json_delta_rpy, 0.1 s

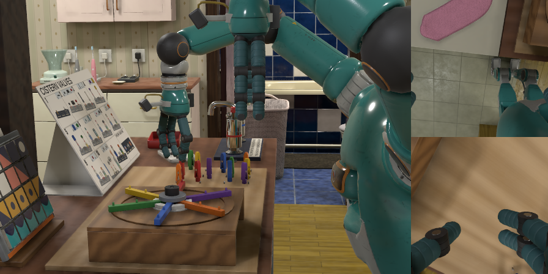R 505 -223 127, -1 0 -100, 54 -84 0, 38, tips 0 -28 146, 12 27 147, -12 27 146. L 344 296 324, 0 0 -100, 0 -100 0, 126, tips 0 75 145, 12 -74 147, -12 -74 147. Base. Camera 353 1223 466, 6 -98 -20, -100 -6 -2

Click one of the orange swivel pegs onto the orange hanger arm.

{"right": {"position": {"x": 0.9, "y": -26.5, "z": -4.7}, "rotation": {"roll": -0.1, "pitch": -0.1, "yaw": 3.0}}}
